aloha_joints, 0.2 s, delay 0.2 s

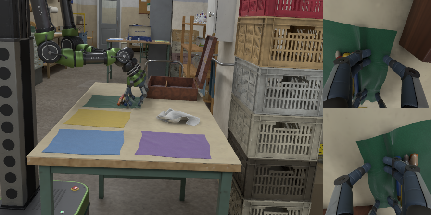R joints -22 2 89 -20 -56 -148, 519 -75 866, 0 0 -100, -100 6 0, 27, tips 0 -23 145, 12 21 146, -12 22 146. L joints -22 2 89 -20 -56 -149, 519 74 866, 0 0 -100, 100 5 0, 26, tips 0 22 145, 12 -21 146, -12 -21 146. Torso joints 750. Base. Camera 666 -1804 1286, -1 97 -25, 100 2 5
[-0.389, 0.042, 1.554, -0.342, -0.970, -2.597, 0.21, 0.000, 0.022, 0.145, 0.012, -0.021, 0.146, -0.012, -0.021, 0.146, -0.387, 0.042, 1.555, -0.344, -0.974, -2.591, 0.22, 0.000, -0.023, 0.145, 0.012, 0.021, 0.146, -0.012, 0.022, 0.146, 0.750, 0.000, 0.000, 0.000]

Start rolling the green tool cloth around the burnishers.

[-0.392, 0.038, 1.552, -0.345, -0.968, -2.593, 0.00, 0.000, -0.008, 0.132, 0.012, 0.005, 0.137, -0.012, 0.005, 0.137, -0.389, 0.040, 1.548, -0.347, -0.969, -2.586, 0.00, 0.000, 0.007, 0.131, 0.012, -0.004, 0.137, -0.012, -0.004, 0.137, 0.749, 0.000, 0.000, 0.000]
